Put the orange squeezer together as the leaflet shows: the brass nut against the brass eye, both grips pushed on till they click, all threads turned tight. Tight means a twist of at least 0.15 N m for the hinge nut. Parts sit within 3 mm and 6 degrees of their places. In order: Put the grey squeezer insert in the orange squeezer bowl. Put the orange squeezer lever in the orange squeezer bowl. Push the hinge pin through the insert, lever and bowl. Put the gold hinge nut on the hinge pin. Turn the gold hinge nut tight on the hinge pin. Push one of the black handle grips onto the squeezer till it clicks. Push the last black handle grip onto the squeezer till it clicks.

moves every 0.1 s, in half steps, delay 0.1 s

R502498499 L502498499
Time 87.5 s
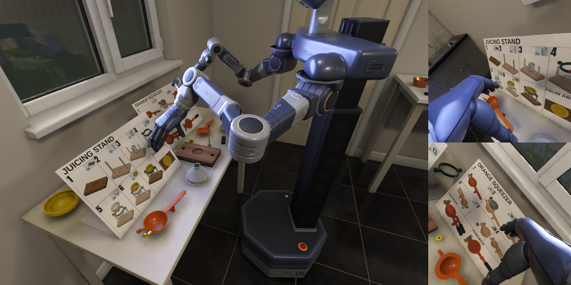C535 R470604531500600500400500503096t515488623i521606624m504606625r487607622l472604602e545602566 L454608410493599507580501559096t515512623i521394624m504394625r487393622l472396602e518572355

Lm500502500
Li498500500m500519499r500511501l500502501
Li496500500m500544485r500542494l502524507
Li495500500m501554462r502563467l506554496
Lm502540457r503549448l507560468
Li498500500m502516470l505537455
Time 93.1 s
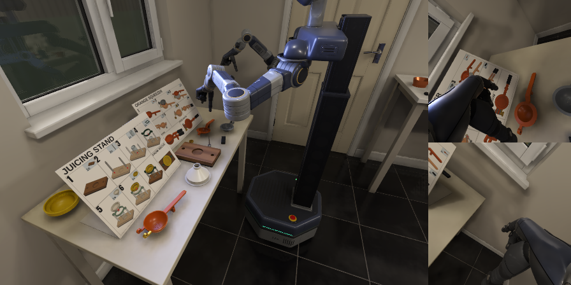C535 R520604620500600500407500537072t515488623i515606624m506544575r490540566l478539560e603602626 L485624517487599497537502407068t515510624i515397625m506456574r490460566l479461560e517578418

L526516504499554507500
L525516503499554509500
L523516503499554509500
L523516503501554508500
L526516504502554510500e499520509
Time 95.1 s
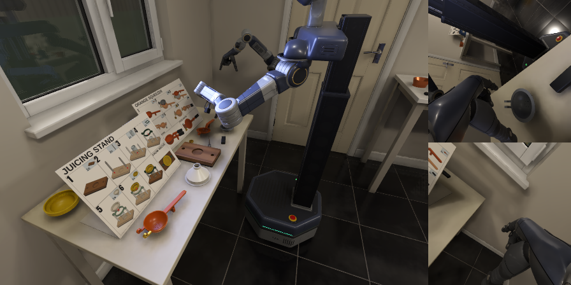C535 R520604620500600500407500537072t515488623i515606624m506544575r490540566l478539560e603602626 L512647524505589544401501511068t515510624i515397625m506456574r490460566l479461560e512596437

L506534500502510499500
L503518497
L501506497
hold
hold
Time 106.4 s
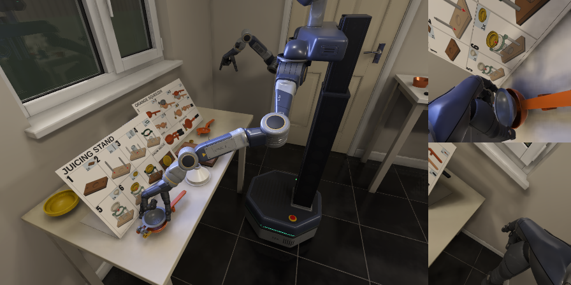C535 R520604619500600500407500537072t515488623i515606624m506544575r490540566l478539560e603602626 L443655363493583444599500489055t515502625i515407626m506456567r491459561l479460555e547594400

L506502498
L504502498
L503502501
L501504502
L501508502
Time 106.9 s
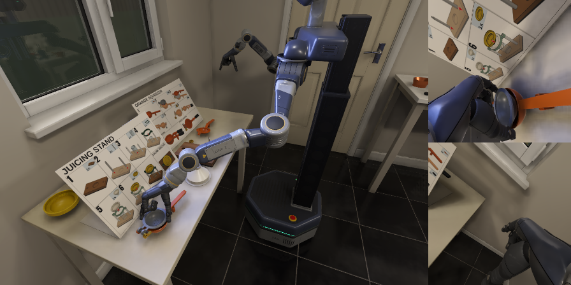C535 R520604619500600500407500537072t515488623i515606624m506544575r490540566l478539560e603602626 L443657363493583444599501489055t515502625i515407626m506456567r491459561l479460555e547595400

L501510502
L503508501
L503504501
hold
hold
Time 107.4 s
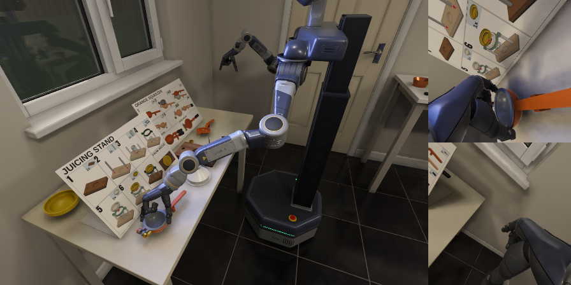C535 R520604619500600500407500537072t515488623i515606624m506544575r490540566l478539560e603602626 L443659363493583444599501489055t515502625i515407626m506456567r491459561l479460555e546596401

hold
Lt500498500i500502500
Lt500501500i500501500
Lt500502500i500499500
Lt500503500i500497500
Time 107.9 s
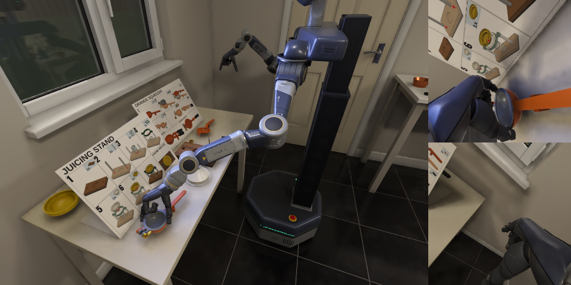C535 R520604619500600500407500537072t515488623i515606624m506544575r490540566l478539560e603602626 L443659363493583444599501489056t515502625i515406626m506456567r491459561l479460555e546596401

Lt500503500i500496500
Lt500505499i500493499m500500502r500500501l500500501
Lt500504499i500494499m500500504r500500502l500500502
Lt500503499i500496499m500500505
Lm500500504r499500502l500500502
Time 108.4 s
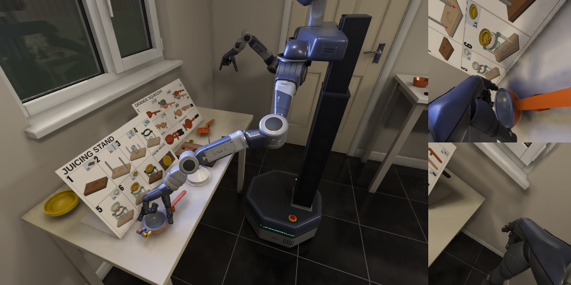C535 R520604619500600500407500537072t515488623i515606624m506544575r490540566l478539560e603602626 L443659363493583444599501489067t515509624i515397625m506457570r491459562l479460556e546596401

Lt500501500i500499500r499500502l500500502
Lt500501500r500500502
Lm500500501r500500502
Ll500501501
Lr500501501
hold
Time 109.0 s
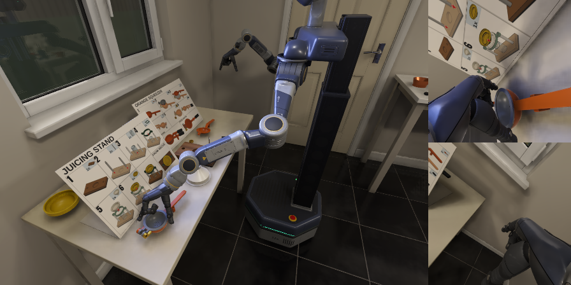C535 R520604619500600500407500537072t515488623i515606624m506544575r490540566l478539560e603602626 L443659363493583444599501489069t515510624i515396624m506457574r490460566l478461559e546596401

hold
L503490501l501500500
L503474501
L502464499
L503462501
L503468501
hold
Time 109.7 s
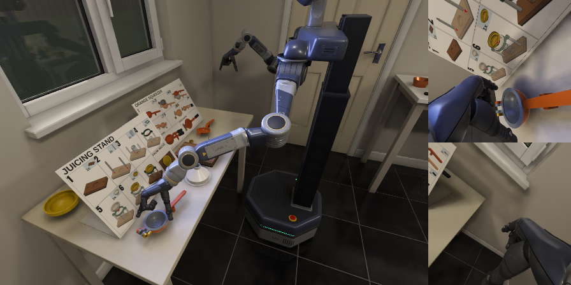C535 R520604619500600500407500537072t515488623i515606624m506544575r490540566l478539560e603602626 L443653363493583444599501489069t515510624i515396624m506457574r490460566l479461559e548594400

hold
hold
hold
L504496516t500494501i500507501
L510492535t500486501i500515501
L517490560t500487500i500514500e521504493
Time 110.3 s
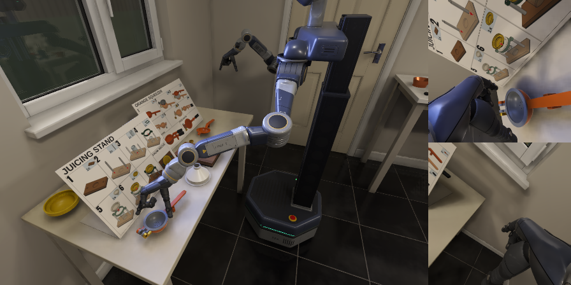C535 R520604619500600500407500537072t515488623i515606624m506544575r490540566l478539560e603602626 L443651364493583444599501489066t515509624i515398625m506457574r490460566l479461559e549594399

L523488581500502500500t500490500i500511500
L525486596498504501500t500490500i500512500
L527486601t500487500i500513500
L526486604499502498500t500489500i500511500e509518507
L526488604499504498500t500491500i500505500e500512506
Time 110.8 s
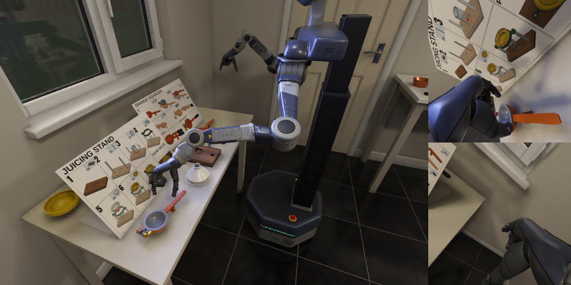C535 R520604619500600500407500537072t515488623i515606624m506544575r490540566l478539560e603602626 L449648387492582444599501487035t515489625i515421625m506457574r490460566l479461559e556598399

L526490604497504499500t500501500e498518510
L528492603498504501500t500498499i500506499m500500498r500500498l500500498e493522514
L527494606498506501500t500500499i499500500m500500501r500500501l500500501e487520516
L527494606497506499500t500495499i500504499m500500499r500500499l500500499e479518517
L526496604497506499500t500498500i500499500m500500501r500500501l500500501e472518520
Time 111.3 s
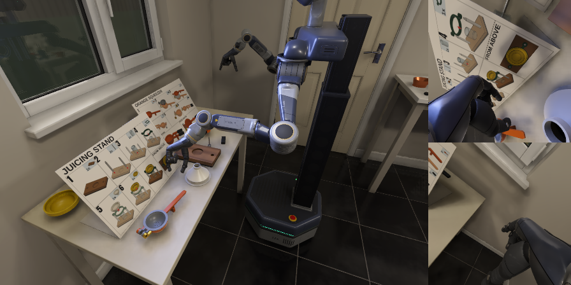C535 R520604619500600500407500537072t515488623i515606624m506544575r490540566l478539560e603602626 L455646413489581443599501483025t515482624i515429625m506457573r490460565l479461559e556603401

L526496604497506499500t500498500i500503500e467520525
L528496603497506499500t500497500i500504500m500500498r500499498l500500498e462518529
L528496603498506501500t500499500i500499500m500500501r500500501l501500500e457516533
L526496604498506501500r500500501l500500501e452516540
L528496603497506499500e446516547
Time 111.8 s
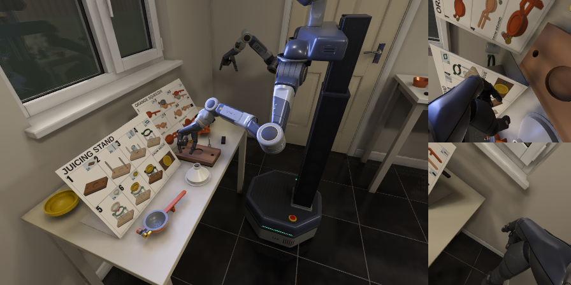C535 R520604620500600500407500537072t515488623i515606624m506544575r490540566l478539560e603602626 L463645445485580441597501477019t515478624i515431625m506457573r490459565l479461558e547608409

L528496603496506500500e444516552
L526496604496506502500e445516560
L526496604498506501500e445512566
L528496603497506499500e445508571
L527496601497506499500e448506578
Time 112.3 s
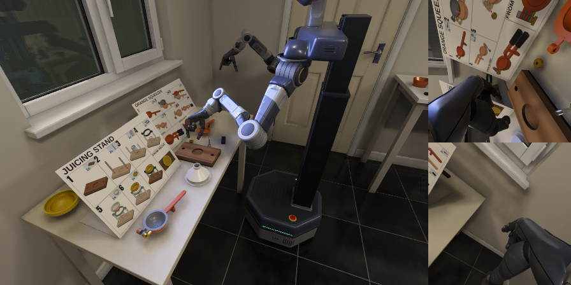C535 R520604620500600500407500537072t515488623i515606624m506544575r490540566l478539560e603602626 L469644471482578440596501472021t515478624i515428625m506457575r490460566l478461560e532613424

L526498604498506501500e452506583
L526500604498506501500e457504589
L528500603498506501500e463500593
L527500601e471496597
L525502602500504500500e478494598
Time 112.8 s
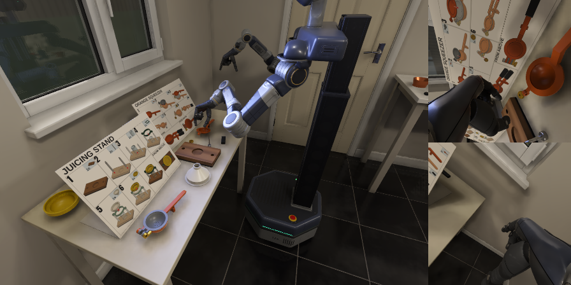C535 R520604620500600500407500537072t515488623i515606624m506544575r490540566l478539560e603602626 L477643503478577440594500466021t515478624i515428625m506457575r490460566l478461560e519614448

L526502604500504500500e485490599
L526504600e491488599
L523516586500502500500
L519528566500504500500
L511534537
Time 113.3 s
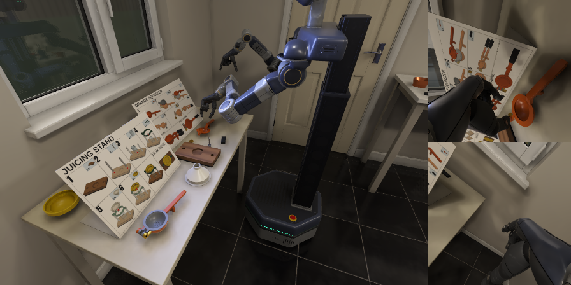C535 R520604620500600500407500537072t515488623i515606624m506544575r490540566l478539560e603602626 L483646531477576439593499464021t515478624i515428625m506457575r490460566l478461560e516611474

L505532511
L500518500501500502500
hold
L501500497
hold
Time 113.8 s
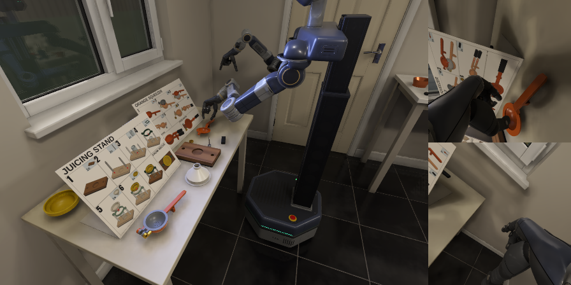C535 R520604620500600500407500537072t515488623i515606624m506544575r490540566l478539560e603602626 L485652536476576439593500463021t515478624i515428625m506457575r490460566l478461560e518613479

hold
hold
L500500496
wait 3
L500510496
L500520496
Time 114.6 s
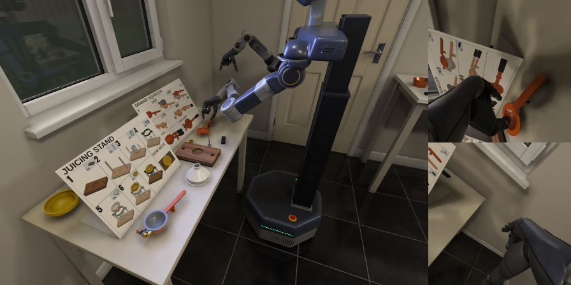C535 R520604620500600500407500537072t515488623i515606624m506544575r490540566l478539560e603602626 L485652536476576439593500463021t515478624i515428625m506457575r490460566l478461560e518613478

L501528497
L502530499
L501528497
L501522497
L501512497
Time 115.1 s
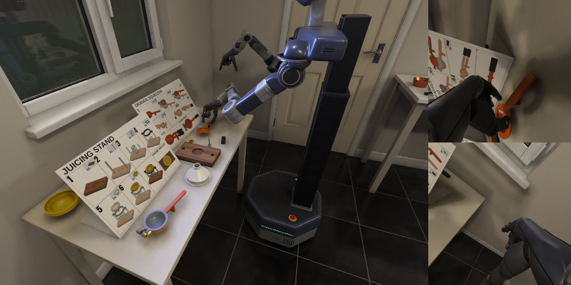C535 R520604620500600500407500537072t515488623i515606624m506544575r490540566l478539560e603602626 L485660535476576439593500463021t515478624i515428625m506457575r490460566l478461560e521616478

hold
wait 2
Lt500496500i500503500
hold
Li500503500
Lt500497500i500503500
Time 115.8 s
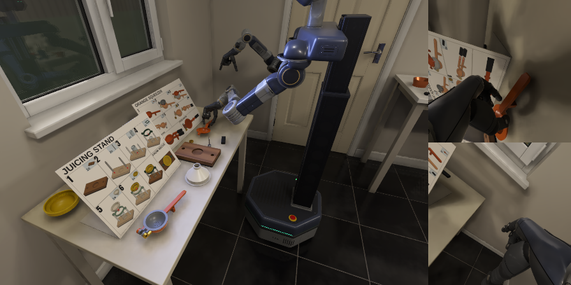C535 R520604620500600500407500537072t515488623i515606624m506544575r490540566l478539560e603602626 L485661535476576439593500463019t515476624i515429625m506457575r490460566l478461560e521616478

Li500503500
Lt500497500i500503500
Li499503500
Lt499497500i499503500
Li500504500
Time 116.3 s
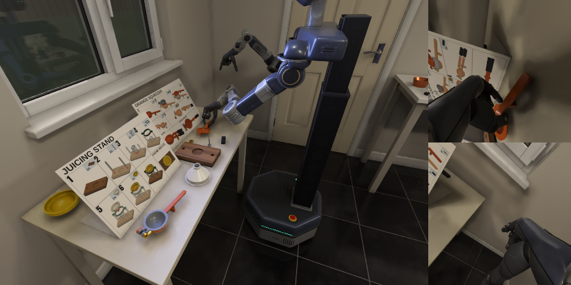C535 R520604620500600500407500537072t515488623i515606624m506544575r490540566l478539560e603602626 L485661535476576439593500463011t516472624i515434625m506457575r490460566l478461560e521616478

Lt500497500i501504500
Lt500497500i500504500
Li500504500
Lt500497500i500504500
Lt500501500i500501500
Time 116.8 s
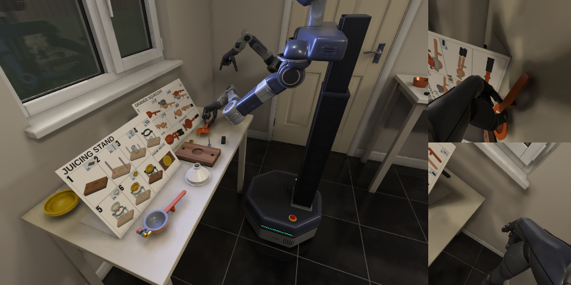C535 R520604620500600500407500537072t515488623i515606624m506544575r490540566l478539560e603602626 L485661535476576439593500463005t515468624i515439625m506457575r490460566l478461560e521616478

Lt501489497i502511496m500500498r500500499l501500499
Lt502477491i504522490m500500497r500500497l501500497
Lt504469486i506528485m500500497
Li506527486m500500497r500500497l501500497
Li506528486m500500497r500500497l501500497
Lm500500497r500500497
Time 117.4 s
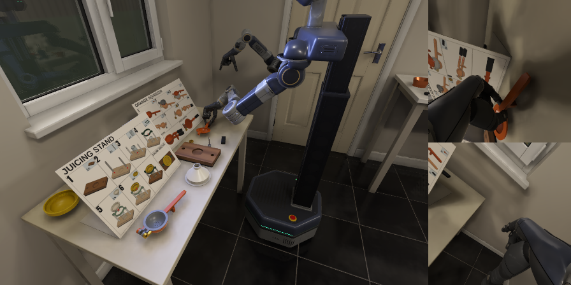C535 R520604620500600500407500537072t515488623i515606624m506544575r490540566l478539560e603602626 L484661535476576439593500463002t515466623i516442624m506457571r490460563l479461557e521616478

Lm500500497r500500497l500500498
Lm500500497r500500497l500500498
hold
L501492497m500500497r500499498l500499498
L500478496e490488498
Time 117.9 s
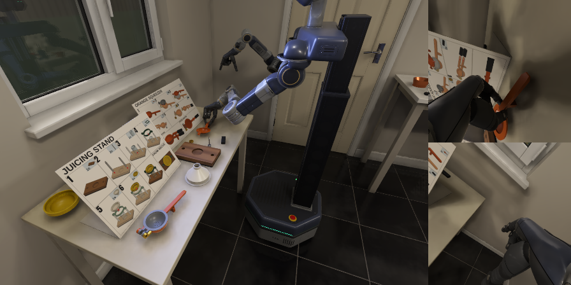C535 R520604620500600500407500537072t515488623i515606624m506544575r490540566l478539560e603602626 L485661535476576439593500463002t515466623i516442625m507456567r491460559l479461553e521616478

L498460484
L495444461m500499498r499499499l500499499
L490440439
L484444420502502499500
L484450409r500499499l500499500e492492414
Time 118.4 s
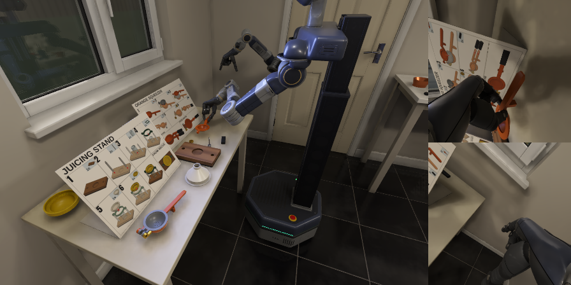C535 R520604620500600500407500537072t515488623i515606624m506544575r490540566l478539560e603602626 L483650528475576440593500463003t515466623i516442625m507455563r490459557l478459551e518614470

L482452406499502498500
L482456406
L481462404500502500500
L481470402502502499500e524490408
L482478399502502499500e532488406
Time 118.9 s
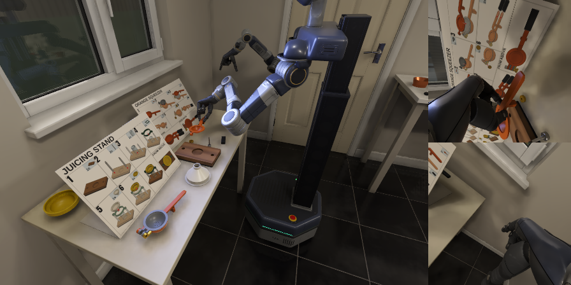C535 R520604620500600500407500537072t515488623i515606624m506544575r490540566l478539560e603602626 L478638502475577441592500460003t515466623i516442625m507455563r490458556l478458551e520613445

L482484399500504500500e544490408
L482488399500504500500e555490410
L481492397501504497500e564488415
L481494397501504497500e568486419
L481494397502504499500e573484426
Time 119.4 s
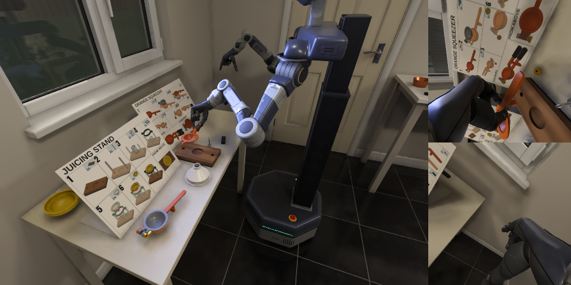C535 R520604620500600500407500537072t515488623i515606624m506544575r490540566l478539560e603602626 L472634474473578443590499457003t515466623i516442625m507455563r490458556l478458551e533610419

L481494397504504498500e575480436
L481494397504504498500e573478446
L481492397503504501500e569476454
L482494399502504499500e564474460
L481494397502504499500e556472468
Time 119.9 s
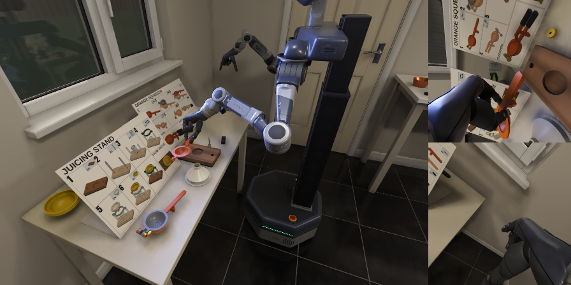C535 R520604619500600500407500537072t515488623i515606624m506544575r490540566l478539560e603602626 L466633446472580446588500453003t515466623i516442625m507455563r490458556l478458551e554604402

L481494397502504499500e549468471
L482494399502504499500e541466474
L482498399503504501500e533468480
L482504399503504501500
L482508399
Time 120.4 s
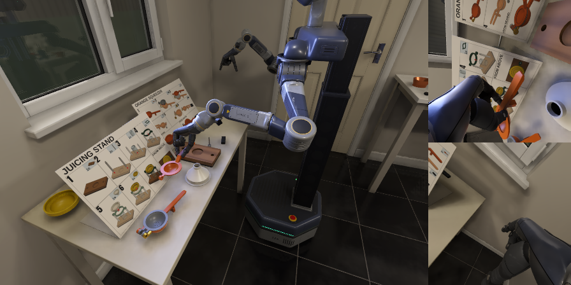C535 R520604619500600500407500537072t515488623i515606624m506544575r490540566l478539560e603602626 L460632418471581449586500450003t515466623i516442625m507455563r490458556l478458551e567595395

L482512399500502500500
L482516399500502500500
L483518401502502499500
L484524409e485492500
L487530423500502500500e480504504
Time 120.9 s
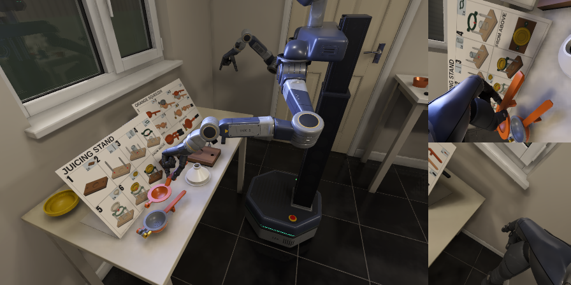C535 R520604619500600500407500537072t515488623i515606624m506544575r490540566l478539560e603602626 L455637390470582451585500448003t515466623i516442625m507455563r490458556l478458551e568590393

L491534447e483514507
L496534476e490518508
L502524495e496514506
Le499506503
L503498501
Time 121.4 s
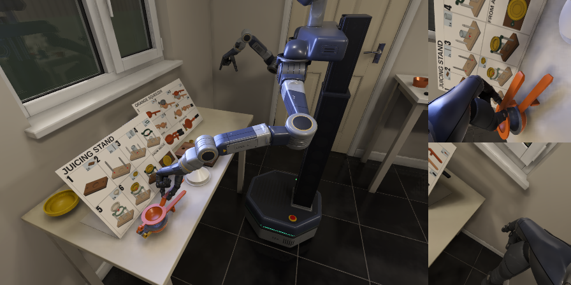C535 R520604619500600500407500537072t515488623i515606624m506544575r490540566l478539560e603602626 L452646377470582452585500447003t515466623i516442625m507455563r490458556l478458551e565593394

hold
hold
hold
hold
L502496504
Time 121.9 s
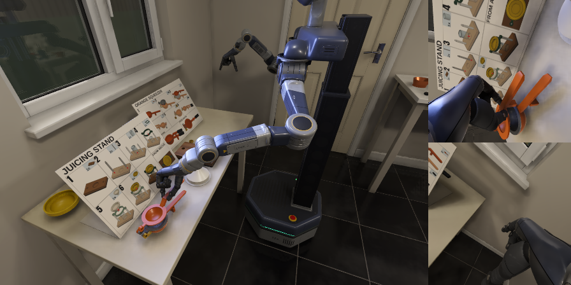C535 R520604619500600500407500537072t515488623i515606624m506544575r490540566l478539560e603602626 L452646377470582451585500447003t515466623i516442625m507455563r490458556l478458551e565593394

hold
L503496503
hold
hold
L504498500501500508500
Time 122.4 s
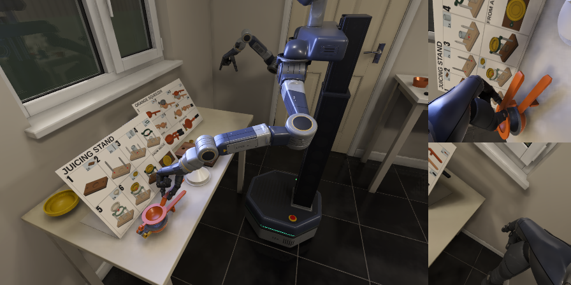C535 R520604619500600500407500537072t515488623i515606624m506544575r490540566l478539560e603602626 L452645378470582451585500447003t515466623i516442625m507455563r490458556l478458551e565593394

L504498500502500516500
L506500500505500522500
L507504497504500524500
L506510498503498518500
L504514500
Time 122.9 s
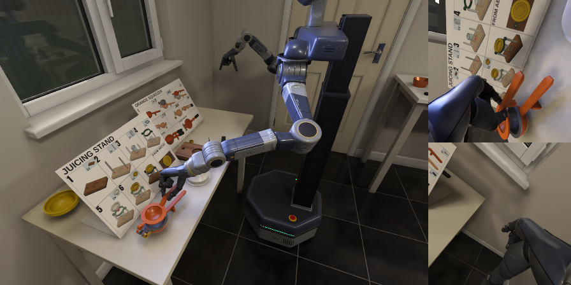C535 R520604619500600500407500537072t515488623i515606624m506544575r490540566l478539560e603602626 L453646377458578454584514447003t515466623i516442625m507455563r490458556l478458551e571600397

L503508501
hold
hold
hold
L502500499498502494500
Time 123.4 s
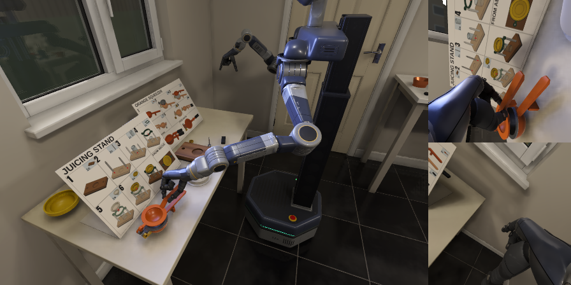C535 R520604619500600500407500537072t515488623i515606624m506544575r490540566l478539560e603602626 L453648377456577454584517448003t515466623i516442625m507455563r490458556l478458551e572603398

L499502498496502491500
L500502500497500493500e490482491
L501504502e493490494
L503502501500500500500
L506502500
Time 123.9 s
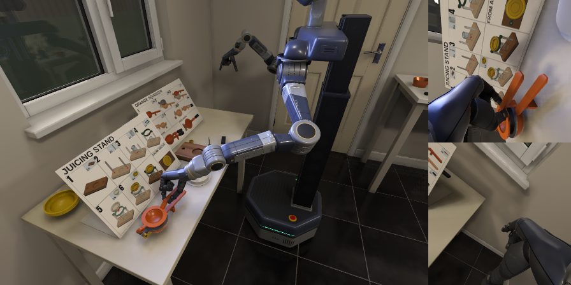C535 R520604619500600500407500537072t515488623i515606624m506544575r490540566l478539560e603602626 L453649377460578453584511447003t515466623i516442625m507455563r490458556l478458551e570600397

L504502498
L501502502
L501506502
L503510501
L502510499
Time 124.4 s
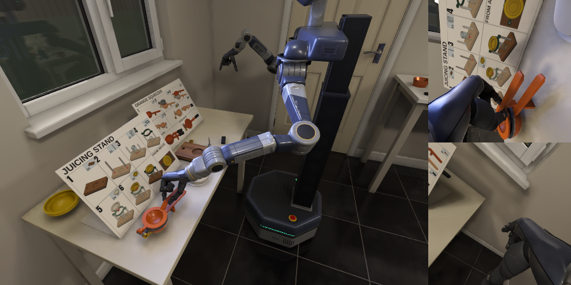C535 R520604619500600500407500537072t515488623i515606624m506544575r490540566l478539560e603602626 L453650377460578453584512447003t515466623i516442625m507455563r490458556l478458551e570601397

L503508501
L503504501
hold
hold
L502492499
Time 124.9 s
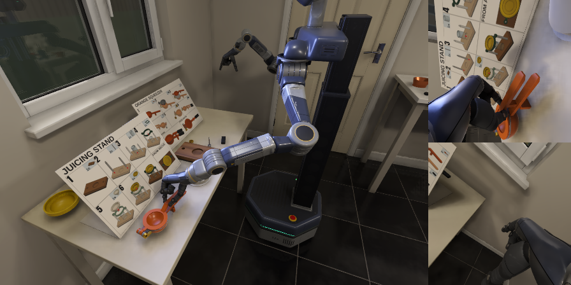C535 R520604619500600500407500537072t515488623i515606624m506544575r490540566l478539560e603602626 L453653377460578453584512447003t515466623i516442625m507455563r490458556l478458551e570603398

L502484499
L503478501
L503476501
L503478501
L503480501
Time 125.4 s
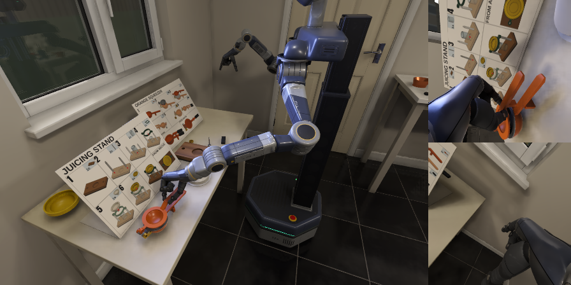C535 R520604619500600500407500537072t515488623i515606624m506544575r490540566l478539560e603602626 L453650377460578453584512447003t515466623i516442625m507455563r490458556l478458551e570601397

hold
hold
hold
L503498501502500506500
L503496501505498511500
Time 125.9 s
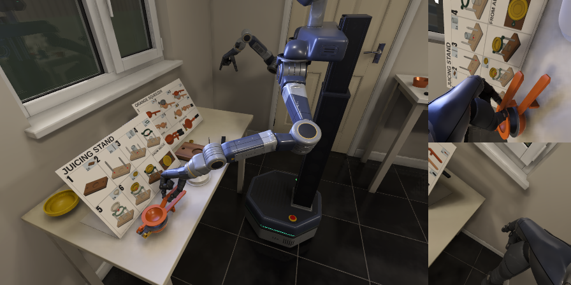C535 R520604619500600500407500537072t515488623i515606624m506544575r490540566l478539560e603602626 L453647377460578453584512447003t515466623i516442625m507455563r490458556l478458551e570600397

L503500501503498512500
L504502498501498508500
L502502499
hold
hold
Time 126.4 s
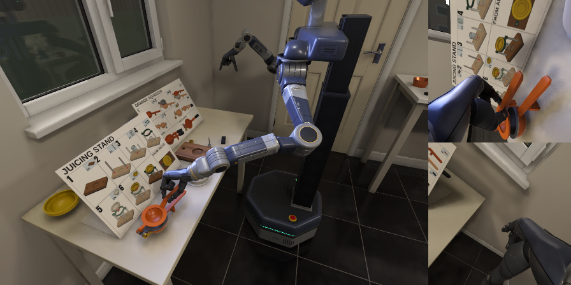C535 R520604619500600500407500537072t515488623i515606624m506544575r490540566l478539560e603602626 L453648377455576454584519449003t515466623i516442625m507455563r490458556l478458551e573604399

hold
L503498503499502498500e498490494
L503500503500502496500
L503502501
L501504502
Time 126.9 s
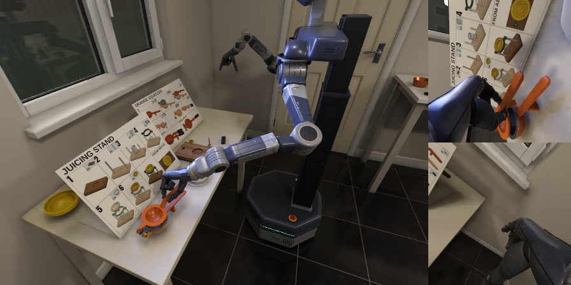C535 R520604619500600500407500537072t515488623i515606624m506544575r490540566l478539560e603602626 L453648377456577454584518448003t515466623i516442625m507455563r490458556l478458551e572603398

L502504499
L506502498
L504500498
L503502501
L501506502
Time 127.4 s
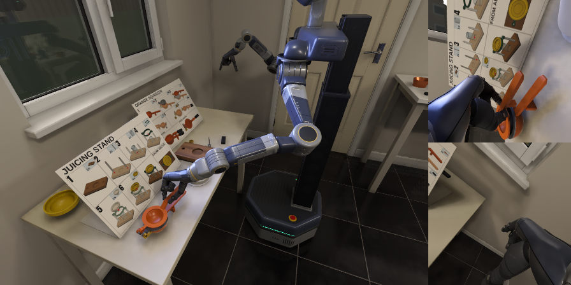C535 R520604619500600500407500537072t515488623i515606624m506544575r490540566l478539560e603602626 L453650377456578455584517448003t515466623i516442625m507455563r490458556l478458551e572603399

L503510501
L503510501
L502510499
hold
hold
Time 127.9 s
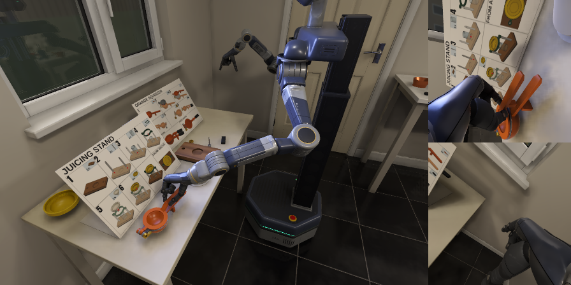C535 R520604619500600500407500537072t515488623i515606624m506544575r490540566l478539560e603602626 L453653377456578455584517448003t515466623i516442625m507455563r490458556l478458551e571605400

hold
L501496502498502494500
L499496503496502486500
L498496501498502484500
L498496501499502483500
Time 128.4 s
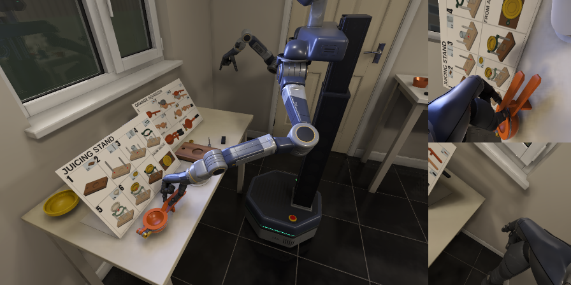C535 R520604619500600500407500537072t515488623i515606624m506544575r490540566l478539560e603602626 L453653377460579454584512447003t515466623i516442625m507455563r490458556l478458551e570603398

L500498500
L501502502498500496500
L503502501
hold
hold
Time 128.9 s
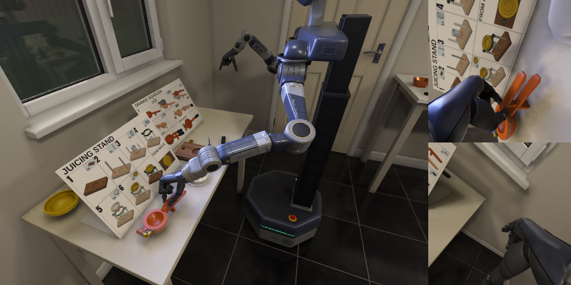C535 R520604619500600500407500537072t515488623i515606624m506544575r490540566l478539560e603602626 L452653377466582454584505447003t515466623i516441625m507455563r490458556l478458551e566599397

Lt502485495i503515494
Lt501500500i500501500
Lt500501500i500499500
Lt500502500i499498500
Lt500503500i500497500
Lt500508500i500492500m500500502r500501502l500501501
Lt500509500i500491500m500501505r500503503l501502505
